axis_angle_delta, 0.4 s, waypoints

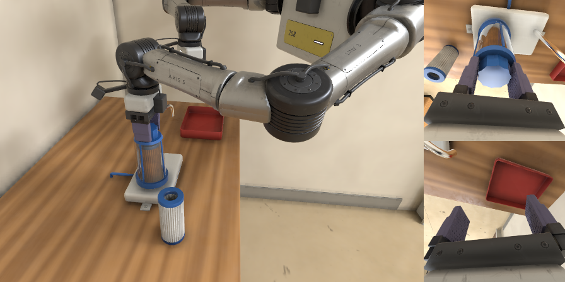R 409 -122 223, 0 0 -100, 0 -100 0, 94. L 587 96 187, 0 0 -100, -53 -85 0, 49. Base. Camera 673 683 529, -34 -77 -54, -93 38 4

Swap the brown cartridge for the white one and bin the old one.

right position: 0.0 0.0 0.0
left position: 0.0 0.0 0.0; rotation: 0.00 0.00 1.00 52.7; gripper: 3.9
base: 0.0 0.0 0.0
